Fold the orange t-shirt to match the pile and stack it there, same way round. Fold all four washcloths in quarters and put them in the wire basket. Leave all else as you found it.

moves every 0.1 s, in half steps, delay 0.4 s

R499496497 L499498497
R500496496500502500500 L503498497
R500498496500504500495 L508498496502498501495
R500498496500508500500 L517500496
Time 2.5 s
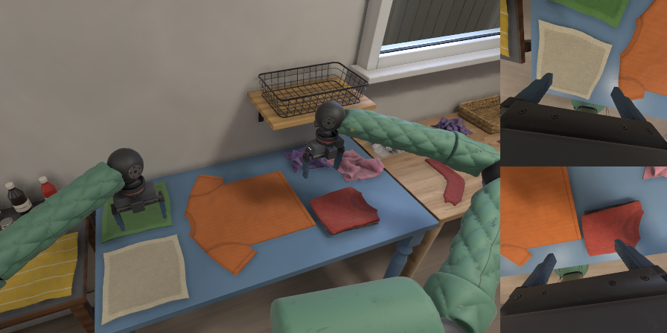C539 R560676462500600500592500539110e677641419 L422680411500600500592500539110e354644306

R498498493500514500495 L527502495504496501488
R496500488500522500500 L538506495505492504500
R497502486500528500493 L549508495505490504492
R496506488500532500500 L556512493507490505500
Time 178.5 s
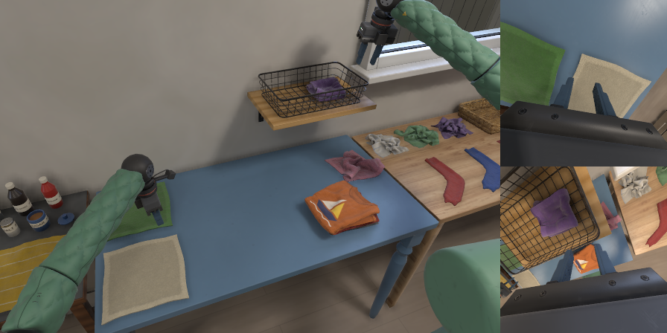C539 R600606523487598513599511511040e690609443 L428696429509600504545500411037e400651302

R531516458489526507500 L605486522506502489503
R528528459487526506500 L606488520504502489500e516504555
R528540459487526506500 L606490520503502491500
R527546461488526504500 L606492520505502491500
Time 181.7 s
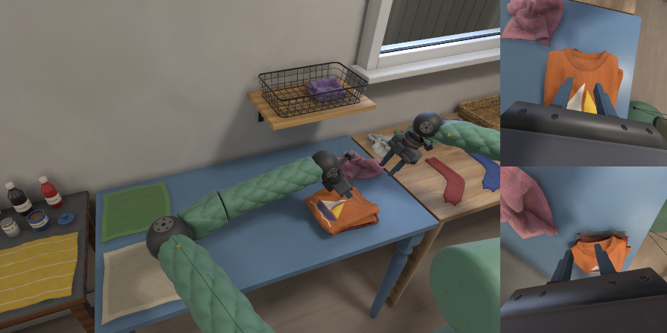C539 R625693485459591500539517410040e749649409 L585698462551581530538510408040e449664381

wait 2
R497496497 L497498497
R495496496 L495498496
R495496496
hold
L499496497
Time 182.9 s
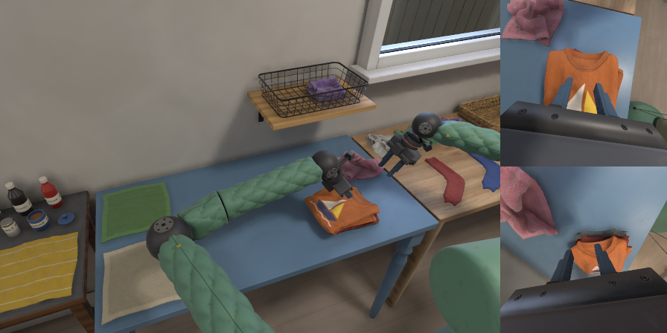C539 R625694484459591500539517409040e749649409 L585698462551581530538510408040e449664381

B525475500
B529471500
B530469500
B530470500
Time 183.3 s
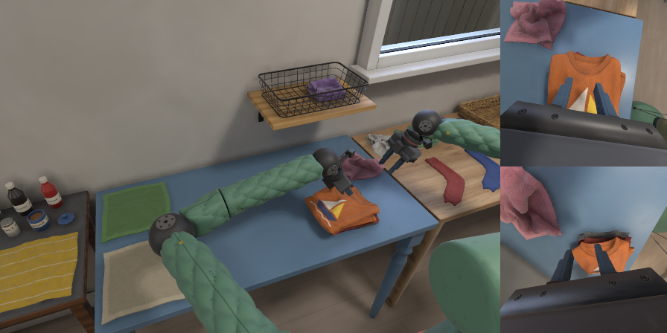C539 R626693489459591500539518410040e750649413 L587698466551580530538510408040e450664385

B528473500
B524477500
B518482500
B510490500
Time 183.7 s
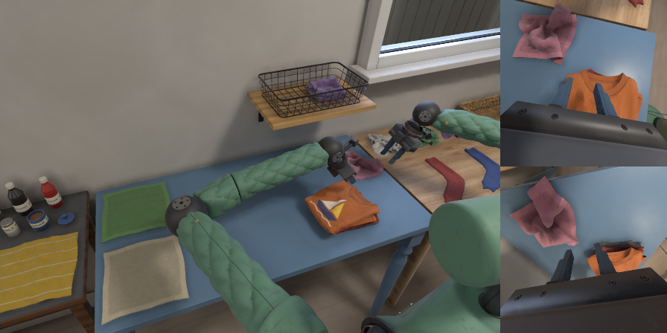C539 R633694506459591500539517409040e756649428 L594698483551581530538510408040e457664400

hold
hold
hold
hold
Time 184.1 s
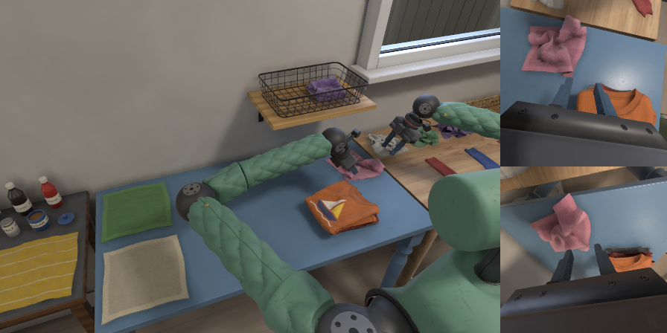C539 R638694517459591500539517409040e762649441 L598698495551581530538510408040e461664413

hold
hold
hold
hold
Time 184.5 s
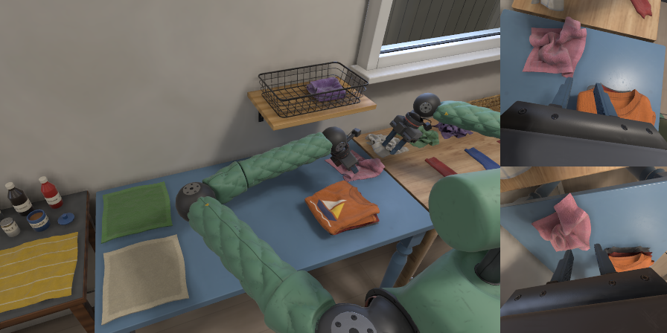C539 R638693517459591500539518410040e762649442 L598697494551580530538510408040e462664414

R497502501 L497502501
R495510507 L495512507
R492522516502500501500 L492526516
R489532524 L489534524
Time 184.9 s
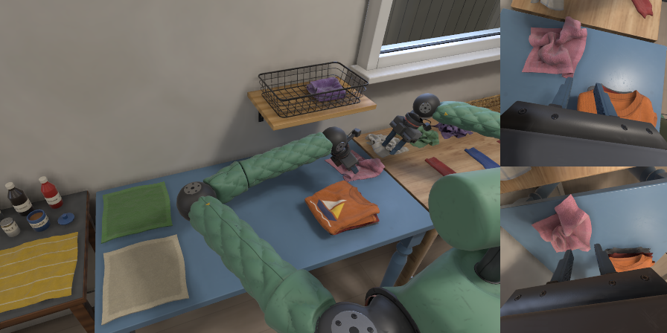C539 R638694518459591500539517409040e762649443 L598698495551581530538510408040e462664414

R484538530502500501500 L484540530
R482540536504502501500 L482542538
R481536540 L481538540
R480532544 L480534542e516524508
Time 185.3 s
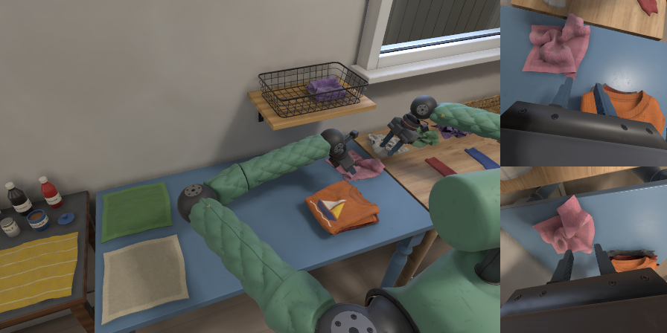C539 R637697520459591501539518410040e761649444 L597702498551581530538510408040e462666414

R477526545 L479528545e519518511
R476522549497500497500 L480522548499498497500e524518515
R474516552493500495500 L487516553497498497500
R472512553493500497500e436502557 L489510558496500499500
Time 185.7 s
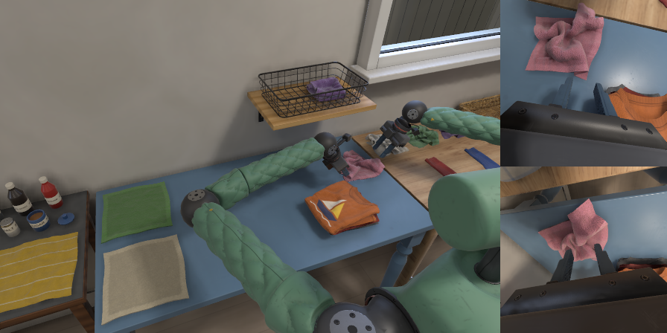C539 R633706529458591502538520410040e757651449 L594711506551581530538510408040e464672415

R472512553493500497500 L492510561494500498500
R472514552491500495500 L495510560494500498500
R474520546491500495500 L495512558494500498500
R478524537489500494500 L497510554497500497500
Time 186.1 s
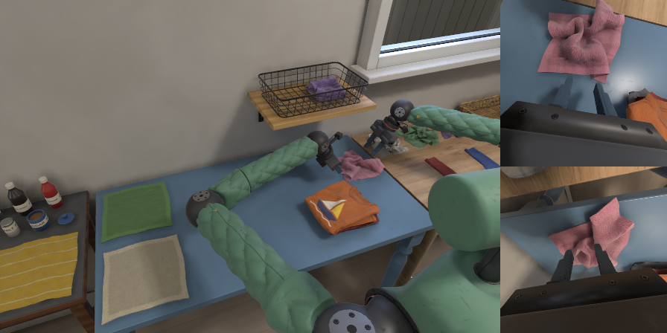C539 R628712540460592499538515409040e748653457 L590716518552580529539508408040e467674417

R483526528489502496500 L496510545497498497500
R485524518491500497500 L498508535496498499500e541508522
R492518510495500496500 L498506523
R494510504 L500502513
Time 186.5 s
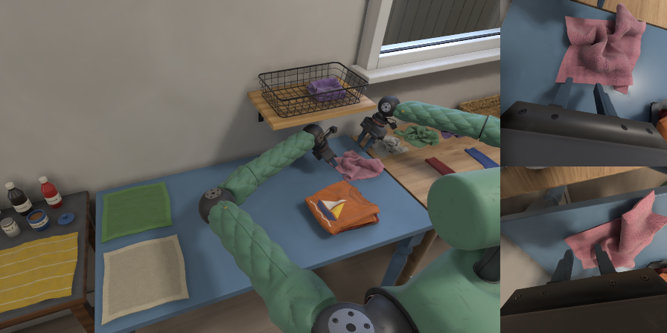C539 R623716552463592492539508408040e736653467 L589720531554581524538502408040e475677422

R497502501
R498498499500500500500
L499496497
hold
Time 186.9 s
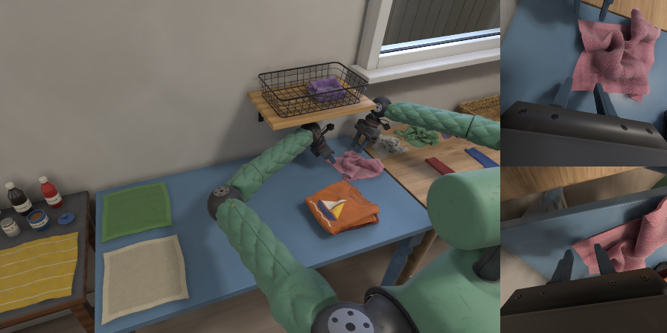C539 R620722556465593486539501408040e728655472 L589722539554581523539500408040e481678425

hold
hold
L501496498
hold
L501496498
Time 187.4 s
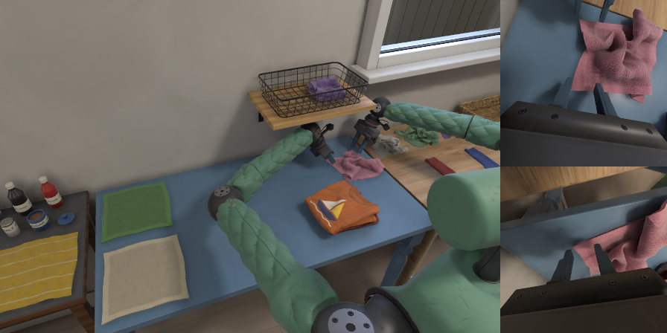C539 R620722556465593486539500408040e727655473 L589722539554581523539500408040e482678425

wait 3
R498500495 L503498499
R495508490 L506504500
R492512486 L510510502
R492514486 L510512502
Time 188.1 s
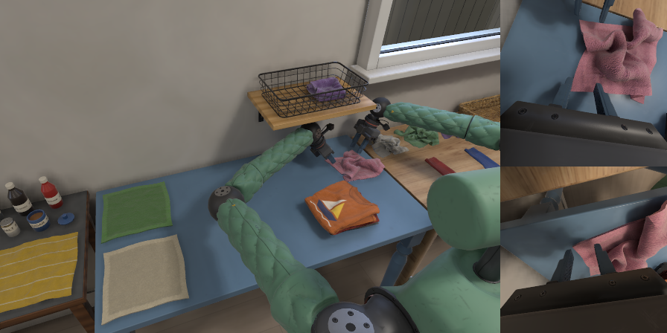C539 R620722556465593486539500408040e727655473 L589722539554581523539500408040e482678426

R493512489 L510510502
R495506492 L506506500
R496502494 L503502497
R497502497 L501502498
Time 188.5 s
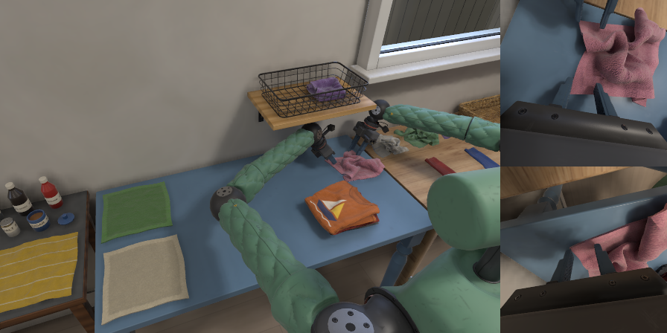C539 R619725554465593486539500408040e727656472 L591724540554581523539500408040e483679426

L503504499
R497502497 L503504499
L503504499
hold
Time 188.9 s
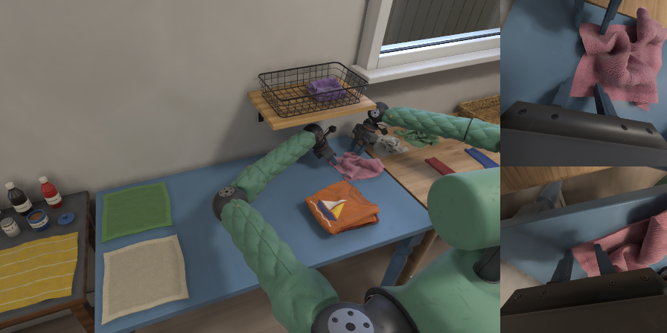C539 R618726553465593486539500408040e727657472 L592726540554581523539500408040e485680427

R500504496500500500493 L501504496500500500492
hold
R500504494500500500490 L502504494500500500490
R500504494500500500494 L502504494500500500495
R500502494500500500490 L502504494500500500490
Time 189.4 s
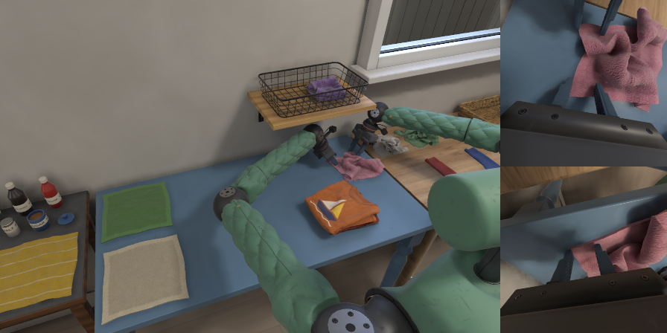C539 R618727553465593486539500408040e727657473 L593726541554581523539500408040e486681427

R500504494500500500494
R500504496500500500497 L501504496499500502496
R500504494 L502504494
R500504494501500498490 L502504494502500501494
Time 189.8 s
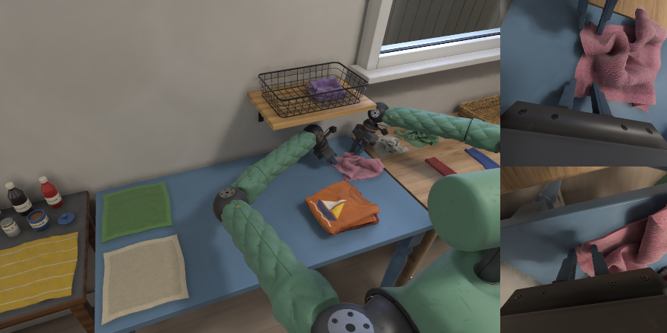C539 R618727553465593485539500408027e727657472 L593726540555580523539500408027e486681427

R500502494 L500504494
R500504494500500500496 L500504494499500502496
hold
hold
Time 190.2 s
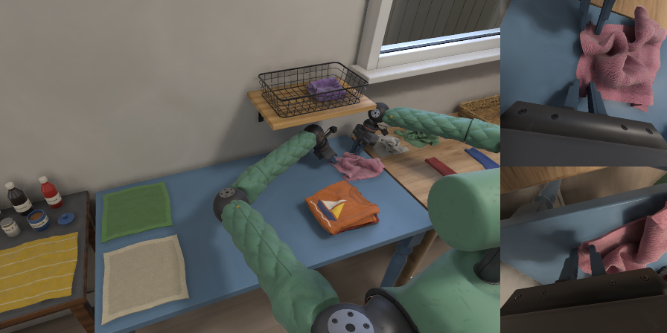C539 R618727552465593485539500408017e727657472 L593726540554581523539500408016e486681427

hold
L501506496
R501502496
R501504496 L500504496
